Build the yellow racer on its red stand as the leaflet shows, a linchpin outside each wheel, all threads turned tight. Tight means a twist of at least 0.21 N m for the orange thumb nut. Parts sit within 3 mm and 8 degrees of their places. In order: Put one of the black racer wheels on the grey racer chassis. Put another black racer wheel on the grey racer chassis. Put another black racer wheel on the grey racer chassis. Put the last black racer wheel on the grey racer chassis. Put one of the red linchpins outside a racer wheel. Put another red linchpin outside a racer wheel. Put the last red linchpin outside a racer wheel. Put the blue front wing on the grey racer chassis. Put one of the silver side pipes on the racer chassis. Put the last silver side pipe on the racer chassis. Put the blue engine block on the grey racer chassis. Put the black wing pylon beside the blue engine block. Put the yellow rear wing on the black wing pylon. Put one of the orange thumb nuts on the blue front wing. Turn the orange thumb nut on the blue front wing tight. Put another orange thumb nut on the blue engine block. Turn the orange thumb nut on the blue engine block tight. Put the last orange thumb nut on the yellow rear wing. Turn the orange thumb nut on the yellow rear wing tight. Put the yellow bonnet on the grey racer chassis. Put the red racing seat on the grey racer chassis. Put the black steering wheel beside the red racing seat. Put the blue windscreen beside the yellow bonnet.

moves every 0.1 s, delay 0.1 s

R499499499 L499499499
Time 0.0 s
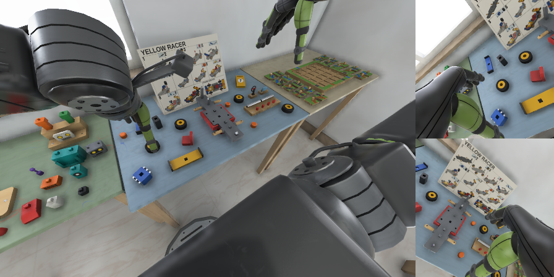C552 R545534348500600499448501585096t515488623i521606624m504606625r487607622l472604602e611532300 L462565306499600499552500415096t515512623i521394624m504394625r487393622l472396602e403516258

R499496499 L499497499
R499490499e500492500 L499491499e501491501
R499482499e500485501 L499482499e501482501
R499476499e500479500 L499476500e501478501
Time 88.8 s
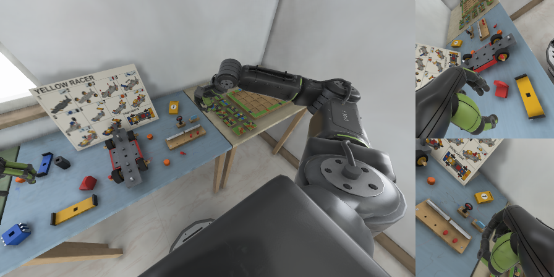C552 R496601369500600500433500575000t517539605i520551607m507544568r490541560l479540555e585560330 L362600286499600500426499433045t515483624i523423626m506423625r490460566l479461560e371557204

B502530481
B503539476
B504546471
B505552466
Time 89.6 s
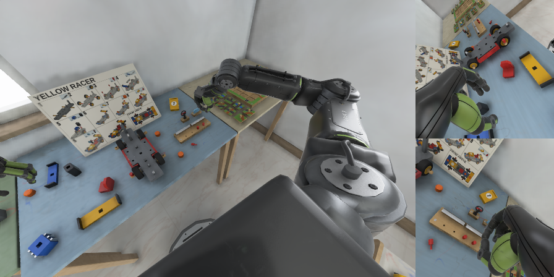C552 R496601369500600500433500575000t517539605i520551607m507544568r490541560l479540555e586560331 L363601287499600500426500433045t515483624i523423626m506423625r490460566l479461560e372557205

B505558463
B505553465
B505548469
B504541474
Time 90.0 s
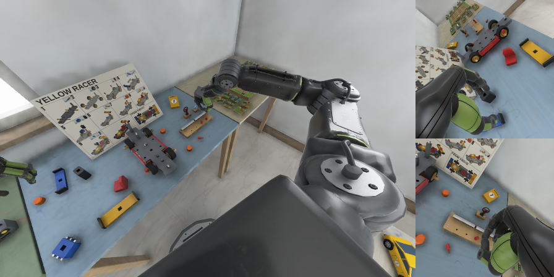C552 R496601369500600500433500575000t517539605i520551607m507544568r490541560l479540555e587560331 L363601287500600500426500432045t515483624i523423626m506423625r490460566l479461560e373557205

B502533479
B501523485
B501513491
hold
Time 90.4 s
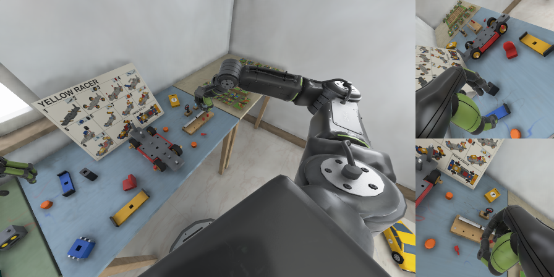C551 R497601369500600500433500575000t517539605i520551607m507544568r490541560l479540555e588560331 L364601287500600500426500433045t515483624i523423626m506423625r490460566l479461560e373557205

hold
hold
hold
hold
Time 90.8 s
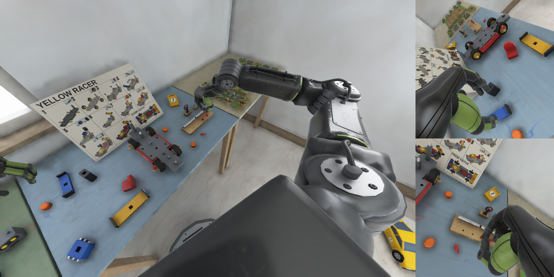C552 R496601369500600500434500575000t517539605i520551607m507544568r490541560l479540555e586560330 L363601286499600500426499433045t515483624i523423626m506423625r490460566l479461560e372557204

hold
hold
hold
R500514500503509494500i500499499
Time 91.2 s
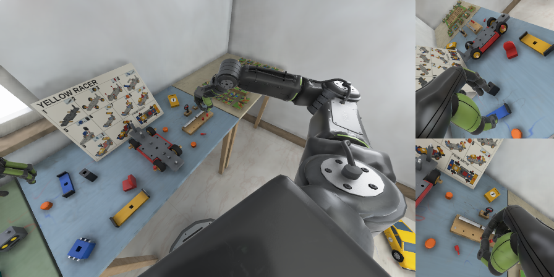C552 R496601369500600500433500575000t517539605i520551607m507544568r490541560l479540555e587560330 L363601287499600500426500433045t515483624i523423626m506423625r490460566l479461560e372557205

R498529502506518487500t500501500i500501500m500500501r500500501l500500501
R496537503508523484500t500496500i499506500m500500502r500499503l500500502
R496541504509526482500t500494501i499508501m500499504r500499505l500500503
R497543504509527481500t500490501i498512501m500499504
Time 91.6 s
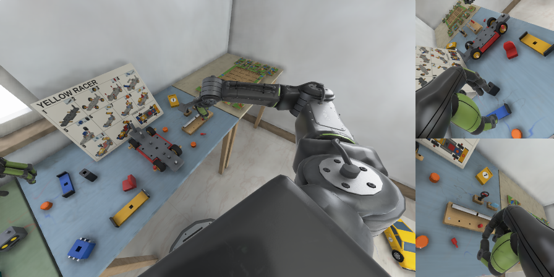C552 R496616371524597507462503592000t517536606i519557608m507543571r490540563l478540557e571567337 L363601287499600500426500433045t515483624i523423626m506423625r490460566l479461560e372557205

R497542505510527481500t500494500i499507500m500500502l500500502e442523509
R498537504509523484500t500494501i499507499m500501502r500500501e447520504
R498529502507517488500t500497500e458517500
R500517501504510493500i500502500l500499501
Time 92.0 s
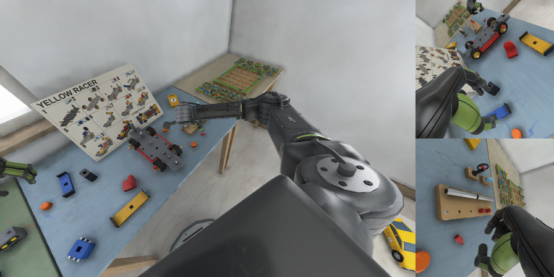C552 R495632372548587505495497600012t517528607i517566607m507544574r490540566l478540559e550576339 L363601286499600500426500432045t515483624i523423626m506423625r490460566l479461560e372557204

hold
Rl501499501
Ri500499500
hold
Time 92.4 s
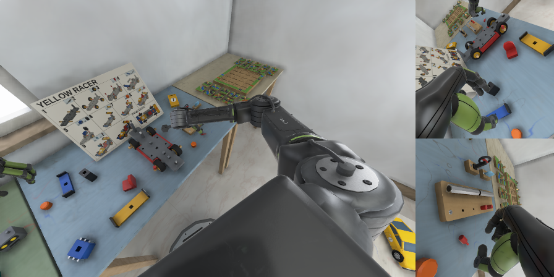C552 R495633372550586505498495600012t517528606i518566608m507544574r490540566l479539560e547577339 L363601286499600500426500433045t515483624i523423626m506423625r490460566l479461560e372556204

hold
R501500500
hold
hold
R501499500
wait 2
R499508499501499501500
R496517497501499502500
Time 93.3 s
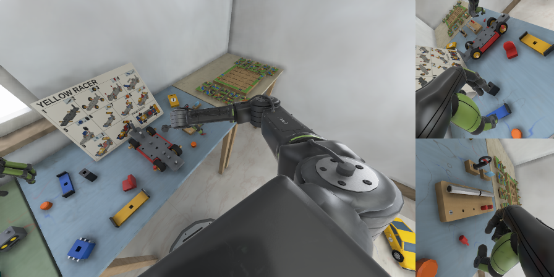C552 R495635372550586506497495600012t517528606i518566608m507544574r490540566l479539560e547578339 L363601286499600500426500433045t515483624i523423626m506423625r490460566l479461560e372556204

R497521497501499502500
R499520499
R500517499500500501500
R501512499
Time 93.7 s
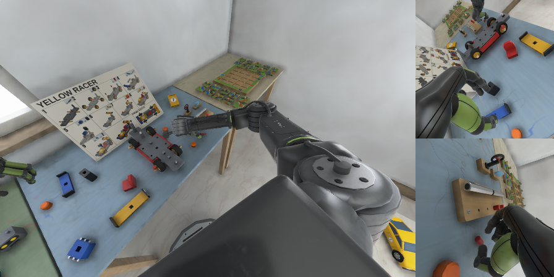C552 R494644371548587507497494600012t517528606i518566608m507544574r490540566l479539560e546582337 L363601286499600500426500433045t515483624i523423626m506423625r490460566l479461560e372556204

R501507499
hold
R501499500
Rt500505500i500495500
hold
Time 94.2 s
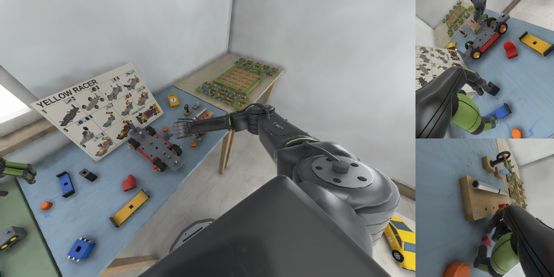C552 R494646371548587507497494600012t517528606i518566608m507544574r490540566l479539560e546583336 L363601286499600500426500433045t515483624i523423626m506423625r490460566l479461560e372556204

Ri500495500
Ri501495500
Rt500501500i501495500
Rt500502500i501495500
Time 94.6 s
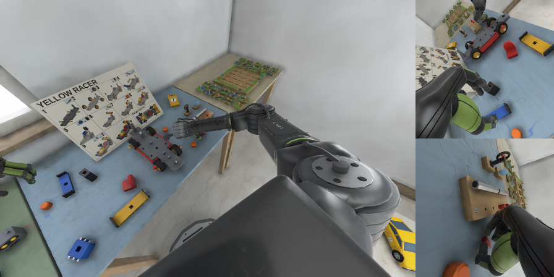C552 R494646371548587507497494600003t517533606i518559608m507544574r490540566l479539560e546583336 L363601286499600500426500433045t515483624i523423626m506423625r490460566l479461560e372556204

Rt500503500i500495500
Rt500500499i500499499l500500499
Rt501503498i501497497m500500497r500500498l500500498
Ri501497497r500500497l501500497
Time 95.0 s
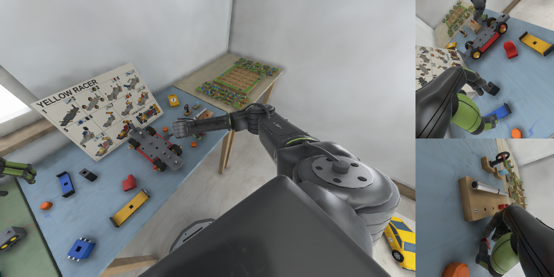C552 R494646371548587507497494600002t517533607i519557608m507544574r490540566l479539559e546583336 L363601286499600500426500433045t515483624i523423626m506423625r490460566l479461560e372556204

Rt500505498i500496498m500500497
Rt500504498m500500497r500500497l501500497
Rm500500497r500500497
Rt500503499i501496499m500500497l500500498
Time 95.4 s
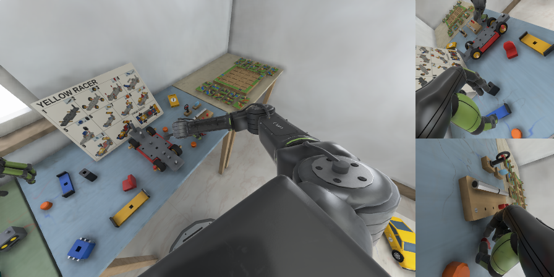C552 R494646371548587507497494600002t518534607i518557608m507544570r491540562l480539556e546583336 L363601286499600500426500433045t515483624i523423626m506423625r490460566l479461560e372556204

Rm500500497r499501498l500501499
Rt500502499i500497499m500500499
Rt500501499i500499499m500500501r500500501l500500501
Rt500499500i500501500
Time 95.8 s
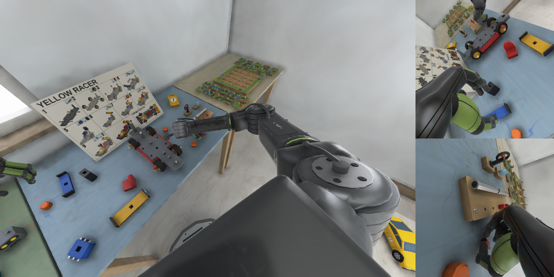C552 R494646371548587507497494600002t517533607i518557608m507544567r490541560l479540554e546583337 L363601286499600500426500433045t515483624i523423626m506423625r490460566l479461560e372557204

Rt500496501i499504499
Rt500494502i499506500
Rt500495500i499508500m500500502r500500502l500500502
Rt500498499m500500504
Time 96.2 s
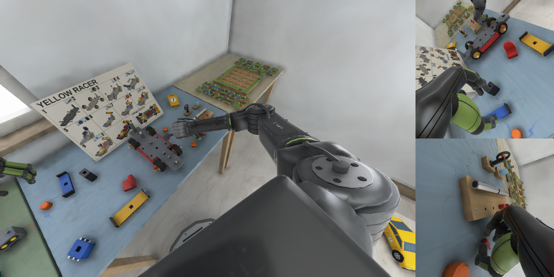C552 R494646371548587507497494600009t517529608i518562608m507544568r490540561l479539556e546583336 L363601286499600500426500433045t515483624i523423626m506423625r490460566l479461560e372556204

Rm500500505r500500502
R502499500r500500502l500500502
R505500500r500500502
R508501500l500500502
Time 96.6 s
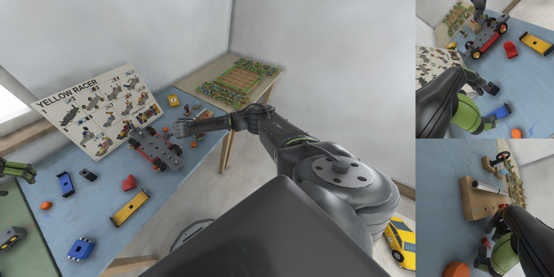C552 R494646371548587507497494600013t517528607i517566608m507544573r491540564l479539558e547583336 L363601286499600500426500433045t515483624i523423626m506423625r490460566l479461560e372556204

R506501499m499500501r500500501
R503500499
hold
Rt500505500i500495500
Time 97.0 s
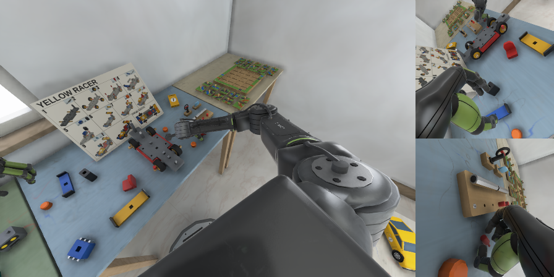C552 R496646371548587507497494600012t517528606i517566608m506544574r491540566l478539560e548583336 L363601286499600500426500433045t515483624i523423626m506423625r490460566l479461560e372556204

R501500500
Ri501494500
Ri501494499
Ri501494499
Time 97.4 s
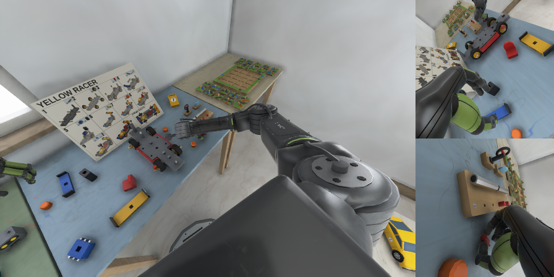C552 R496646371548587507497494600004t517533606i518560608m506544574r491540566l478539560e548583336 L363601286499600500426500433045t515483624i523423626m506423625r490460566l479461560e372557204

Rt500502500i500495500
Rt501499500i500499500
Rt501501498i501498498m500500498r500500499l501500498
Rt501502498i501497498m500500497r500500497
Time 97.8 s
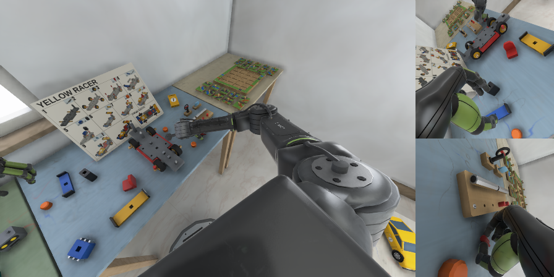C552 R496646371548587507497494600003t517533606i519558608m506544574r491540565l479539559e548583336 L363601287499600500426500433045t515483624i523423626m506423625r490460566l479461560e372557204

Rt500504498i500496498m500500497l501500497
Rt500502500i500498500m500500497r500500497
Rt500501500m500500497r500500497l500500498
Rm500500497r499501498l500501498
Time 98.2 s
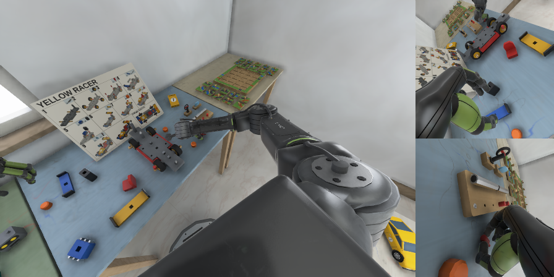C552 R496646371548587507497494600002t518534606i519558608m506544570r491540562l479539556e548583336 L363601287499600500426500433045t515483624i523423626m506423625r490460566l479461560e372557205

R501499500
R500495500
R499489499
R498484499e499491503
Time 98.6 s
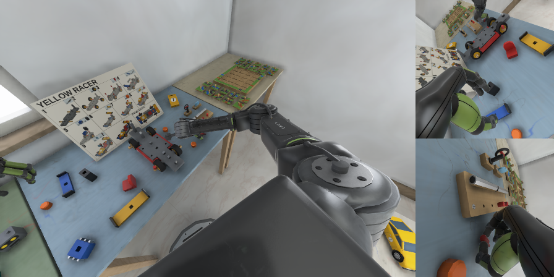C552 R495644371548587507497494600002t518534606i519558608m506544568r490541560l479540555e548583337 L363601286499600500426500433045t515483624i523423626m506423625r490460566l479461560e372556204

R497481498499499502500
R493477492494495512500
R489474485488491523500
R487476481484487531500
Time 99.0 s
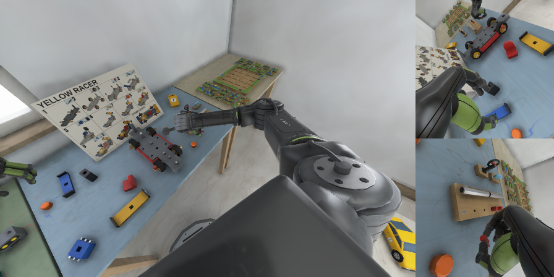C552 R491636368531595501490502599002t518534606i519558608m506544568r490541561l479540555e556578337 L363601286500600500426500433045t515483624i523423626m506423625r490460566l479461560e372557204

R486480479482485535500
R486484479482485535500i501497498e549492488
R487486480482486534500t500503499i501495498r500501499
R487487482483487532500m500500499l500500499
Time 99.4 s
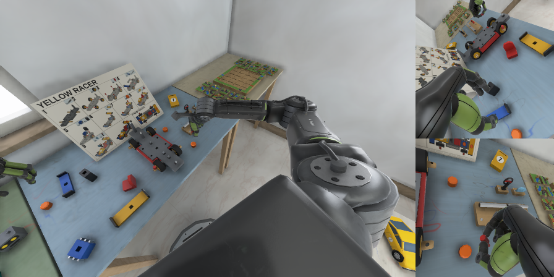C552 R482629359483596477463515592002t518534606i519557608m506544568r490541560l479540555e576575333 L363601286499600500426500433045t515483624i523423626m506423625r490460566l479461560e372557205

R487489483484488531500i500495498m500500498r500501498l500501498
R487491484484488531500t500504498r500501498e519509486
R487492486484488531500m500501498e510523484
R486495487484488531500e499542480
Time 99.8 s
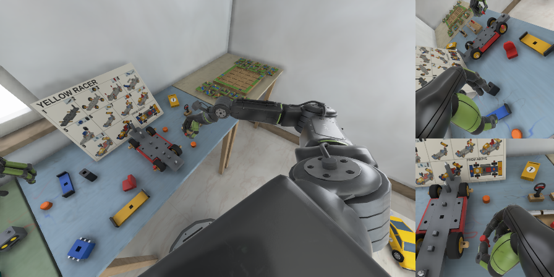C552 R475624350452572450439514578002t518534606i518557608m506544566r490542558l478541553e584580326 L363601287499600500426500433045t515483624i523423626m506423625r490460566l479461560e372557205

R484497486484488532500e485559474
R487503487486490529500e477558473
R492514491491493520500
R496517494495496510500t500503499i501496498r500500499l500500499
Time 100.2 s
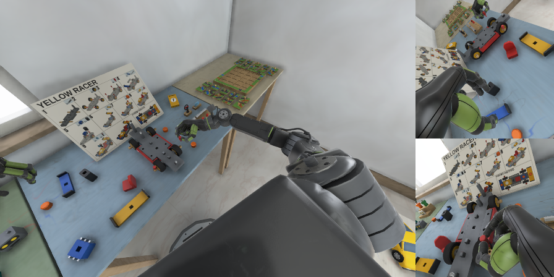C552 R469625344439537430425500566002t517534606i518557608m506545565r490542558l478541553e576602316 L363601287499600500426500433045t515483624i523423626m506423625r490460566l479461560e372557205

R498509497498499504500
hold
Rt500502499i501497498m500499501r500500501l501500501
Ri500497498m500499502r500500502l501499502
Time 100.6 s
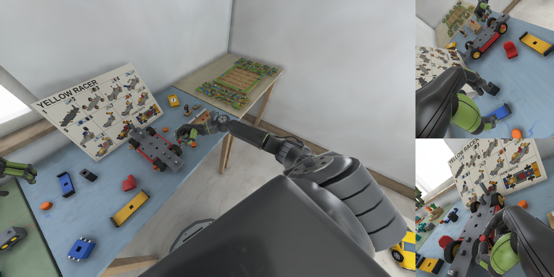C552 R468627343438534429424499565002t517534607i519557608m506545565r490542557l478541552e575605315 L363601287499600500426500433045t515483624i523423626m506423625r490460566l479461560e372557205

R501501499499500500500
R501504498498500500500m500500502r500500502
R501505498498500500500
R500503498
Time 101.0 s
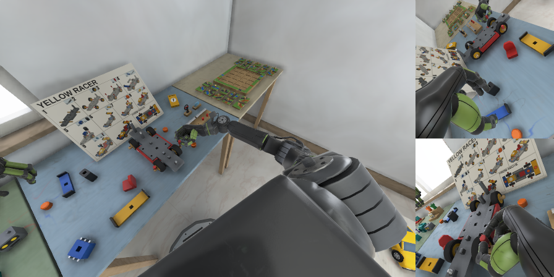C552 R468629343438532428424500565002t517534607i518557608m506544567r490542560l479540554e574605314 L363601287499600500426500433045t515483624i523423626m506423625r490460566l479461560e372557205

hold
R501499499
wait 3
R501498500
hold
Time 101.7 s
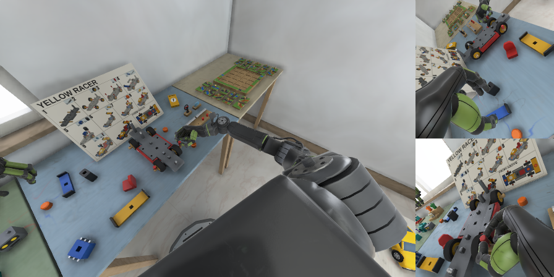C552 R468629342438532428424500565002t517534607i518557608m506544567r490542560l479540554e574605314 L363601287499600500426500433045t515483624i523423626m506423625r490460566l479461560e372557205

hold
hold
R500500499500500501500
R499501499501500502500
R498502498501500502500
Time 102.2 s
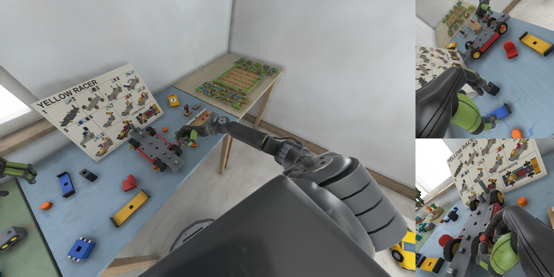C552 R468629342438531428424500565002t517534607i518557608m506544567r490542560l479540554e573606314 L363601287499600500426500433045t515483624i523423626m506423625r490460566l479461560e372557205

R499502499
R500502500
R501502500
R501501499
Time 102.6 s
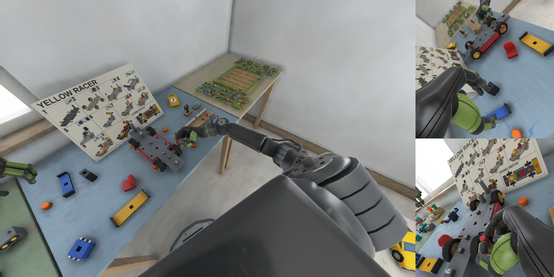C552 R467631342437531429424498565002t517534607i518557608m506544567r490542560l479540554e573607313 L363601287499600500426500433045t515483624i523423626m506423625r490460566l479461560e372557205

R501500499
hold
hold
R501501499503500498500
R500503499506500495500
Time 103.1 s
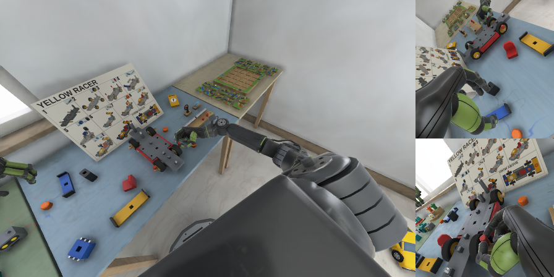C552 R467631342437532429424498565002t517534607i518557608m506544567r490542560l479540554e573607313 L363601287499600500426500433045t515483624i523423626m506423625r490460566l479461560e372557205

R500503498507500494500
R500503498507500495500
hold
R500500499501500499500
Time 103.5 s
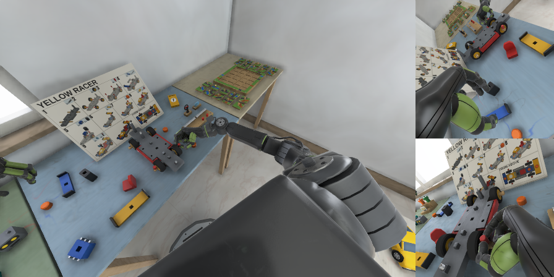C552 R467634342441544432424498565002t517534607i518557608m506544567r490542560l479540554e574605315 L363601287499600500426500433045t515483624i523423626m506423625r490460566l479461560e372557205

R501499500
hold
Rl500500501
Rt500501500i500499500l500500501
Rt500499500i500501500l500500499
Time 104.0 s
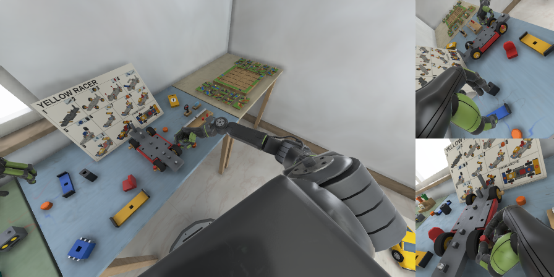C552 R467634342441544432424498565002t517534607i518557608m506544567r490542560l479540555e574604315 L363601287499600500426500433045t515483624i523423626m506423625r490460566l479461560e372557205

Rt500497500i500503500l500500499
Rt500495500i499505500
Rt500493501i499508499m500500502r500500502l500500502
Rt500498500i499505500r500498503
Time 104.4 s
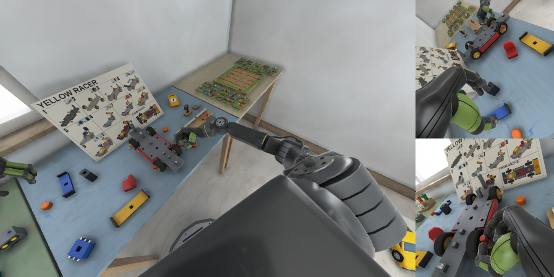C552 R467634342441544432424498565009t517529607i518562608m506544568r490542560l478540554e574604315 L363601287499600500426500433045t515483624i523423626m506423625r490460566l479461560e372557205

Rm500500505r500498503
Rr500499503l500500502
Rm500500504
Rr500500502l500500502
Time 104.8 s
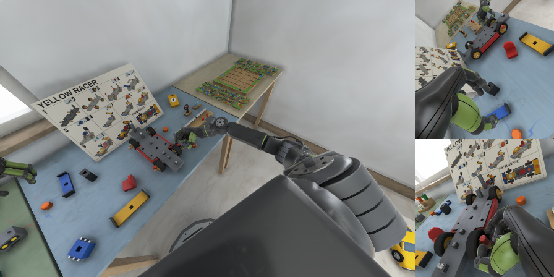C552 R467634342441544432424498565012t517528607i517566608m506544573r490540565l478540557e574604315 L363601287499600500426500433045t515483624i523423626m506423625r490460566l479461560e372557205

hold
hold
R501488499l501499502
R501476499
R501470499
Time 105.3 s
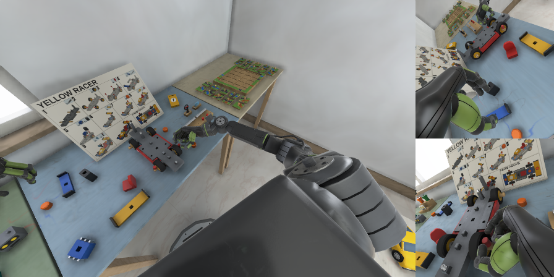C552 R467629342441544432424498565011t517528607i517566608m506544574r490540566l479539560e576602316 L363601287499600500426500433045t515483624i523423626m506423625r490460566l479461560e372557205

R501468499
R501460499
R501453499e508478513
R501456498e506479512
